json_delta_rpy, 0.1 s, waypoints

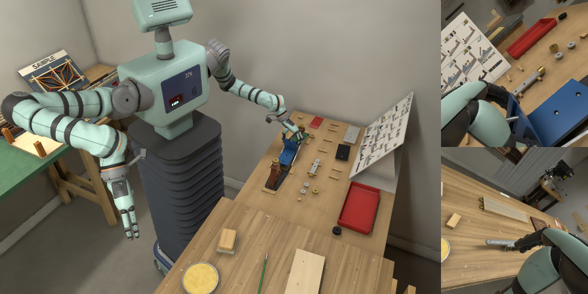R 397 -465 420, 0 0 -100, 87 -50 0, 81, tips 13 -10 103, 18 89 104, 3 90 105. L 305 413 86, 6 -12 -99, -96 -26 -3, 52, tips 12 -7 105, 20 -72 106, 5 -72 105. Base. Camera 946 -677 1081, -55 54 -63, 72 69 -5

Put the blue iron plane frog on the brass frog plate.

{"right": {"position": {"x": -0.4, "y": -0.1, "z": 0.1}, "rotation": {"roll": 0.1, "pitch": 0.0, "yaw": 0.0}}, "left": {"position": {"x": 1.1, "y": -0.8, "z": 1.7}, "rotation": {"roll": 0.5, "pitch": 1.2, "yaw": 1.0}, "grip": 0.47, "thumb": {"thumb_x": 2.6, "thumb_y": -29.2, "thumb_z": -5.3}, "index": {"index_x": -1.3, "index_y": 13.7, "index_z": -1.1}, "middle": {"middle_x": 1.0, "middle_y": 14.0, "middle_z": -3.0}}, "base": {"forward": 0.1, "left": -0.1, "turn_left": 0.0}}
